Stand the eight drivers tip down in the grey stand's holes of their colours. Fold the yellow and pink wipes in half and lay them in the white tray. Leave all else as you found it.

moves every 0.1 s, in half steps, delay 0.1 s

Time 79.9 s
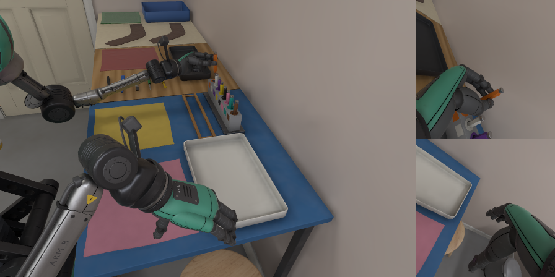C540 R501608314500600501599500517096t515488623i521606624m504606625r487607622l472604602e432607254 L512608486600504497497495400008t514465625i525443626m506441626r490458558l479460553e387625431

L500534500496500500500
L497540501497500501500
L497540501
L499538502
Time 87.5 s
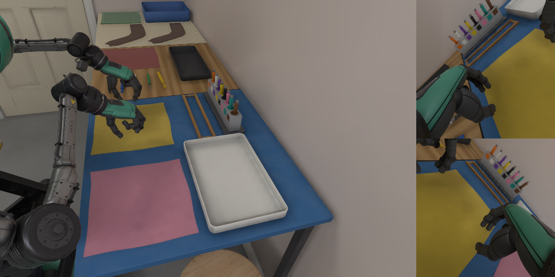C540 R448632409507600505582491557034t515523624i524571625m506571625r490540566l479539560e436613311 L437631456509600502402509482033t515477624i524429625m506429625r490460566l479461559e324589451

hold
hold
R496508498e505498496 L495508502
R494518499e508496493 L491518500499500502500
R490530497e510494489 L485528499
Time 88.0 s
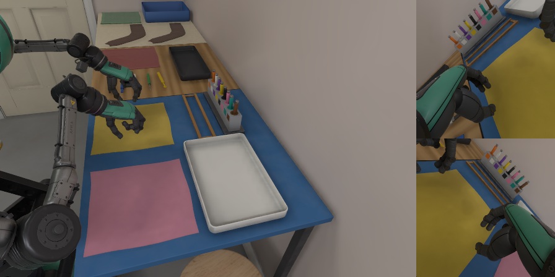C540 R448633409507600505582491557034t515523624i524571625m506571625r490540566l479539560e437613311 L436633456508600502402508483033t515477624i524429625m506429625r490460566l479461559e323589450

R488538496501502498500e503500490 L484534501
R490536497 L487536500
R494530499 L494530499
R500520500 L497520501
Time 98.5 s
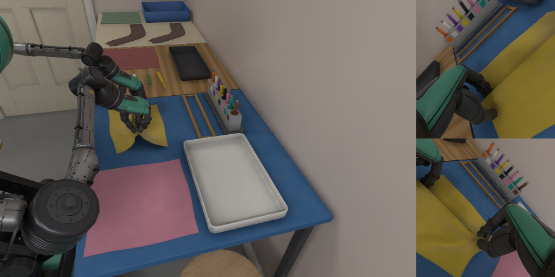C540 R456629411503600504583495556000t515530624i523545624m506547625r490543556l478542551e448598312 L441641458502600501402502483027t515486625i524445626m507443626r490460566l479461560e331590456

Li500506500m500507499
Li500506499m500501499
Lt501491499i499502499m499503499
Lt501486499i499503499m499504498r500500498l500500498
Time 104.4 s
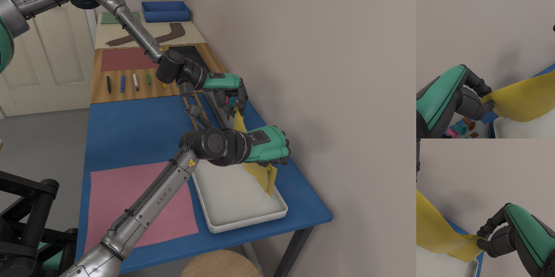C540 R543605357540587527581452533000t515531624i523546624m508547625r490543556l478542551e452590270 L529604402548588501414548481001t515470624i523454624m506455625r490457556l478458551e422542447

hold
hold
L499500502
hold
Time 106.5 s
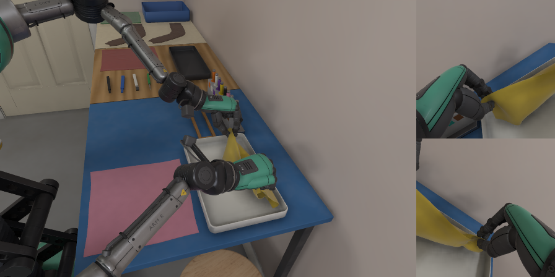C540 R538626355541587526582452532000t515531624i523546624m508547625r490543556l478542551e444601266 L524626402541591498410539480001t515470624i523454624m506455625r490457556l478458551e425551446

R449548485502500501500 L447548489e499502502
R447540484 L446538488e499502502
R448530482 L449530485e500500500
R454522485 L454522485
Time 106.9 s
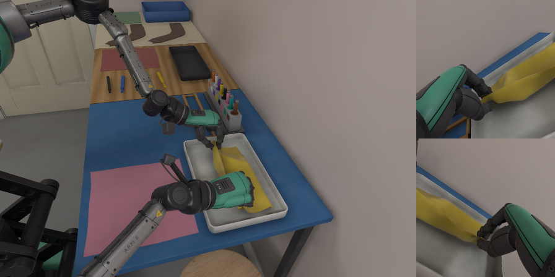C540 R527636352541587527582452531000t515531624i523546624m508547625r490543556l478542551e437606260 L513636400541591498410539480001t515470624i523454624m506455625r490457556l478458551e425551447

R467514490 L465516489
R479510494 L479510494
R488504496 L490504497
hold
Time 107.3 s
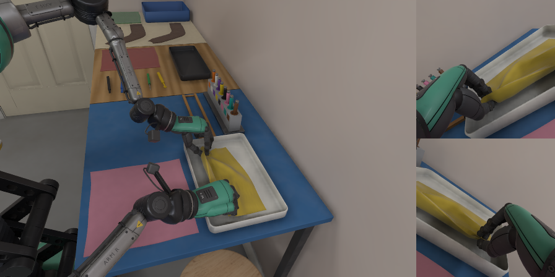C540 R521638349541587527582452531001t515531624i523546624m508547625r490543556l478542551e434607257 L506638397541591498410539480001t515470624i523454624m506455625r490457556l478458551e425552447

hold
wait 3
L501498498
hold
hold
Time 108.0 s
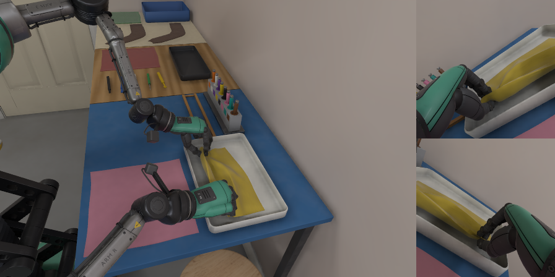C540 R520638349541587527582452531001t515531624i523546624m508547625r490543556l478542551e434607257 L506639397540591498410539480001t515470624i523454624m506455625r490457556l478458551e425552447

hold
hold
R500500500t501513497i499498499m498496498l500500501 L500498500t501491498i499503499m500502498r500500501
R500498500t501504498i501509502m499507500r500500503 L500496500t500497499i501492501m501491500r500500503l501501503
R500494500t500495500i502520502m501521501r500496506l500499504 L500494500t500505501i501481502m500478501r500502507l501502507
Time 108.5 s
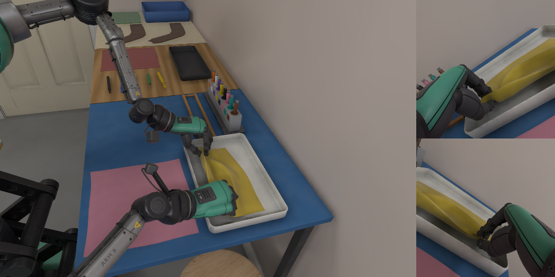C540 R520638349541587527582452531001t515531624i523546624m506548625r490543557l478542551e434607257 L506638397540591498410539480002t516469624i524452625m506453625r490457557l478459552e425552447

R498490499t500491500i502523502m500519500r500497508l501498505 L498490499t499508501i500477501m500475502r500503508l500501505
R496484498i501519499m499518500 L496482500t499509501i500483500m499482500r500502506l500501503
R495476497i499510499m499508500r500500504 L493474501i499491499r500501503l500500502
R490464493l500500502 L488460501t500502500m500498499r500500502
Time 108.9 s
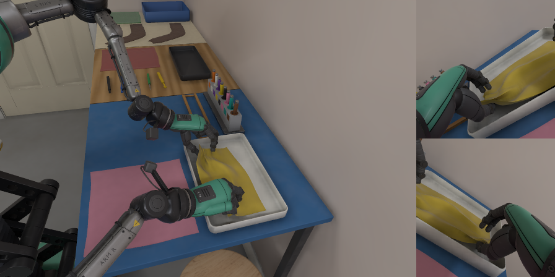C540 R520635349541587527582452531032t515523624i525570626m506570625r490540564l479540556e434606256 L506635397540591498410539480033t515477624i524430625m506429625r490460565l478460557e423550448

R487450491 L487446500l500500502e482460509
R481434488r500500501l500500502 L480432499
R474426485499500502500e507464472 L471426496501500503500
R452442480494498508500 L450448483502502510500
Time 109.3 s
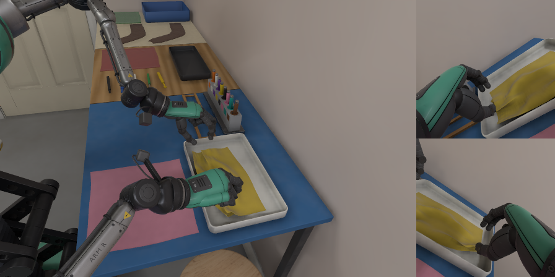C540 R516623346541587526582452531034t515522624i524571626m506571625r490540566l478540559e435601251 L501622397540592498410539480034t515478624i524429625m506428625r490460566l478460559e418541451

R430468475487494516500 L429476472503506517500
R412494470482492522500l501499501 L414500462503508524500e484480505
R404508469479490528500 L408510460504508527500e490498506
R401520469479490528500 L407522457505508525500e501500498
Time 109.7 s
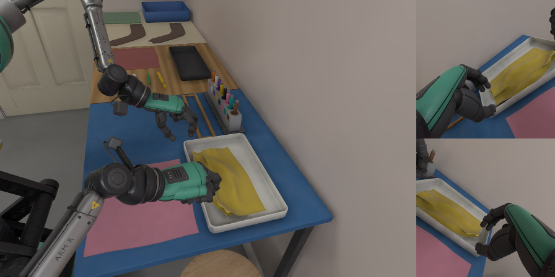C540 R498620340527595518586468540034t515522624i524571626m506571625r490540566l479539559e432594243 L484620390526597499404526485034t515478624i524429625m506428625r490460566l478460559e414536452

R402528472481492524500 L409530458504506522500e512500490
R406538472483492520500 L415538461503506520500
R414540474486494518500 L422540464503504517500
R430540480490496515500 L436538472503504513500
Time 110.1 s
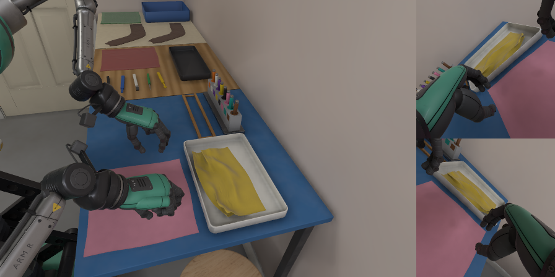C540 R478627334513599507587485548034t515522624i524571626m506571626r490540566l479539560e427591237 L466627382512599500401512490034t515478624i524429625m506428625r490460566l478460559e418537450

R449528485493496510500 L455526479501504507500
R473514491 L476514490500502504500
R492506498498500504500
R499500502 L500500500
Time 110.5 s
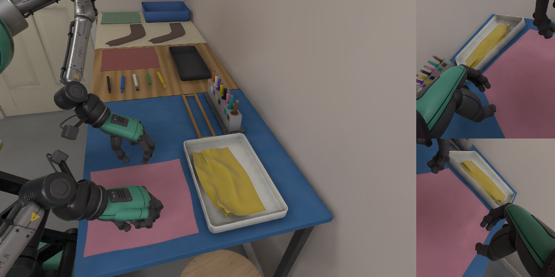C540 R471631332508600504587491549034t515522624i524571626m506571626r490540566l479539560e425590235 L459631379509600501401509491034t515478624i524429625m506428625r490460566l478460559e420539448

R500500500500500500500
hold
R500500500
L498500499
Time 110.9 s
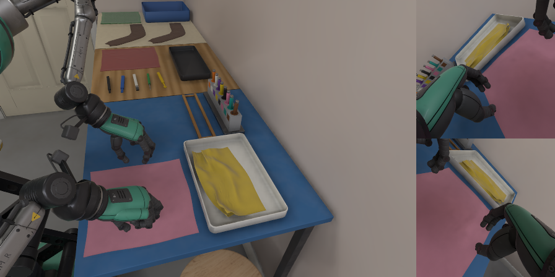C540 R471631332508600504587491549034t515522624i524571626m506571626r490540566l479539560e425590235 L459631379508600501401509491034t515478624i524429625m506428625r490460566l478460559e420539448

R496506498 L494508499
R491516495 L490518497
R487528495500502500500 L484528496
R485536494 L480534494
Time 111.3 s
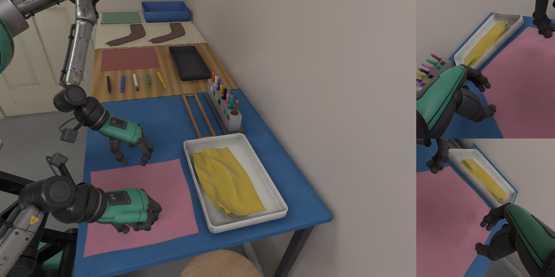C540 R470635332508600504587491549034t515522624i524571626m506571626r490540566l479539560e423591234 L457635379508600501401508491034t515478624i524429625m506428625r490460566l478460559e422541447

R487536495500502500500 L484534496e514536494
R493530496 L490530497e510536498
R496520498 L496522500e505524503
R500512500 L498514499e504514502
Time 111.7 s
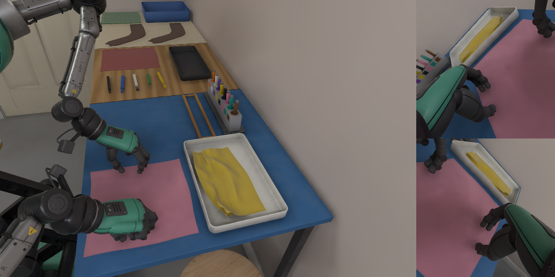C540 R468641331508600504587491548034t515522624i524571626m506571626r490540566l479539560e421592234 L455641378509600501401509491034t515478624i524429625m506428625r490460566l478460559e424547446

R500508500
hold
L502504501
hold
R503506499 L504504502
R513504502t501499500 L512504504t501500500
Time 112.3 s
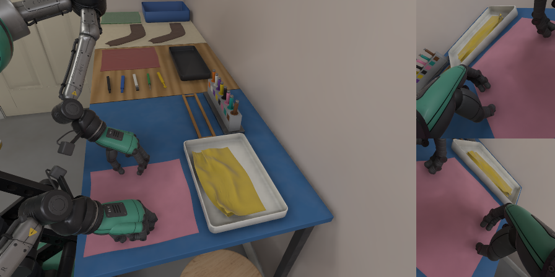C540 R468641331508600504587491548033t514523624i524571626m506571626r490540566l479539560e421592234 L455641378508600501401508491034t514478624i524429625m506428625r490460566l478460559e424548446

R522502505 L521502506
R528502507t501501500 L527502509
R530502507t500504500e513502509 L531502509t501496500
R530502507t500506500e513500509 L531502509t501494500
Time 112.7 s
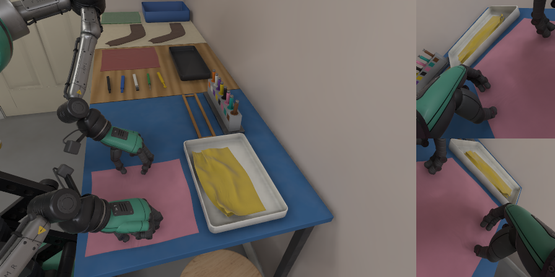C540 R472641332507600504587492548039t516517625i524571626m506571626r490540566l479539560e424593236 L459641379508600501401508492039t515483625i524429625m506428625r490460566l478460559e424547447

R530504507t499507500 L530504511500500500500t501492499
R529506508500500504500t499508500 L529506510500500504500t500491499
R530508507498500508500t499509499 L529508508498500508500t500491499
Rt499511499 L522506505496500507500t499492499
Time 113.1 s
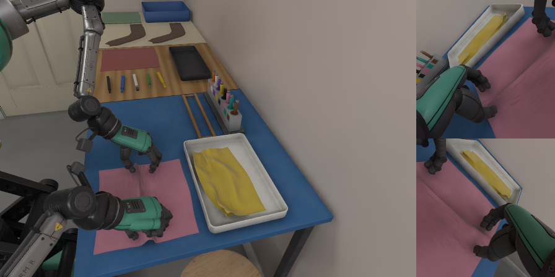C540 R477641333504600503587495548039t516517625i524571626m506571626r490540566l479539560e427594238 L464641380504600500400504492039t516483625i524429625m506428625r490460566l478460559e423546447

R513506502499500502500t498512498 Lt500489499
Rt498512498
Rt498512498 Lt500490498
Rt499510498 Lt500489498
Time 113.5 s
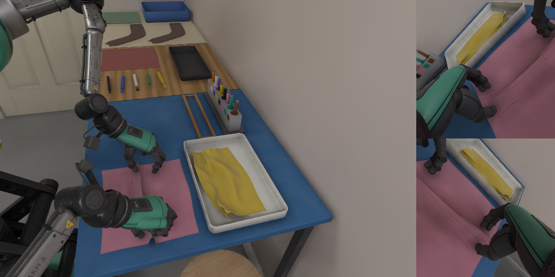C540 R478641334503600503588496548033t515523624i524571626m506571626r490540566l479539560e428594239 L465642381502600499400502491035t515479625i524429625m506428625r490460566l478460559e423546448

Rt499508498
L504504502501500498500
Rt500504499
Rt500501500 Lt499496500
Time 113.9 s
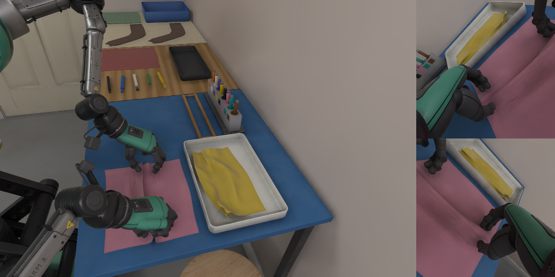C540 R478641334503600503587496548028t514528623i524571626m506571625r490540566l479539560e427594239 L465642381503600499400503491031t515474624i524429625m506428625r490460566l478460559e423546448

Rt500499500 Lt499497500
L502500501t499498500
Rt500498501 L502494501
Rt500497501 L500486500t499499500
Rt501496501 L499474497t500502500
Rt501496501 L497472496t500504500
